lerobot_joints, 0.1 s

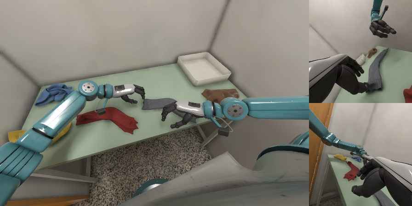R joints -21 85 -7 141 96 -4 -12, 335 -162 908, 5 61 -79, 76 49 43, 31, tips 15 24 124, 21 69 125, 4 70 125. L joints 64 14 -63 70 109 -49 -65, 522 -91 875, 0 -50 -86, 1 86 -50, 30, tips 15 -24 124, 21 -69 125, 4 -70 125. Torso joints 259. Base. Head -22 52. Camera 157 -28 1307, 57 -23 -79, -38 -93 0
{"right_j1.pos": -20.5, "right_j2.pos": 84.8, "right_j3.pos": -7.4, "right_j4.pos": 140.6, "right_j5.pos": 95.7, "right_j6.pos": -3.7, "right_j7.pos": -11.7, "right_grip.pos": 32, "right_thumb_x.pos": 14.9, "right_thumb_y.pos": 23.8, "right_thumb_z.pos": 124.4, "right_index_x.pos": 20.7, "right_index_y.pos": 69.5, "right_index_z.pos": 125.3, "right_middle_x.pos": 3.7, "right_middle_y.pos": 69.6, "right_middle_z.pos": 125.2, "left_j1.pos": 64.5, "left_j2.pos": 13.5, "left_j3.pos": -62.8, "left_j4.pos": 69.8, "left_j5.pos": 109.0, "left_j6.pos": -49.3, "left_j7.pos": -64.9, "left_grip.pos": 31, "left_thumb_x.pos": 15.1, "left_thumb_y.pos": -24.1, "left_thumb_z.pos": 124.3, "left_index_x.pos": 21.1, "left_index_y.pos": -69.0, "left_index_z.pos": 124.9, "left_middle_x.pos": 4.1, "left_middle_y.pos": -69.5, "left_middle_z.pos": 125.4, "t1.pos": 259.3, "forward.pos": 0.0, "left.pos": 0.0, "turn_left.pos": 0.0, "pan.pos": -22.0, "tilt.pos": 52.0}

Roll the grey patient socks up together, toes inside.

{"right_j1.pos": -20.9, "right_j2.pos": 78.5, "right_j3.pos": 1.6, "right_j4.pos": 140.6, "right_j5.pos": 84.7, "right_j6.pos": -20.6, "right_j7.pos": -4.3, "right_grip.pos": 32, "right_thumb_x.pos": 14.9, "right_thumb_y.pos": 23.2, "right_thumb_z.pos": 124.5, "right_index_x.pos": 20.9, "right_index_y.pos": 70.0, "right_index_z.pos": 124.9, "right_middle_x.pos": 3.8, "right_middle_y.pos": 69.9, "right_middle_z.pos": 125.5, "left_j1.pos": 64.7, "left_j2.pos": 13.7, "left_j3.pos": -62.9, "left_j4.pos": 70.2, "left_j5.pos": 108.8, "left_j6.pos": -49.2, "left_j7.pos": -64.4, "left_grip.pos": 32, "left_thumb_x.pos": 15.0, "left_thumb_y.pos": -23.9, "left_thumb_z.pos": 124.2, "left_index_x.pos": 21.0, "left_index_y.pos": -69.9, "left_index_z.pos": 124.9, "left_middle_x.pos": 4.1, "left_middle_y.pos": -69.9, "left_middle_z.pos": 125.2, "t1.pos": 257.2, "forward.pos": 0.1, "left.pos": -0.1, "turn_left.pos": 0.0, "pan.pos": -21.9, "tilt.pos": 52.1}
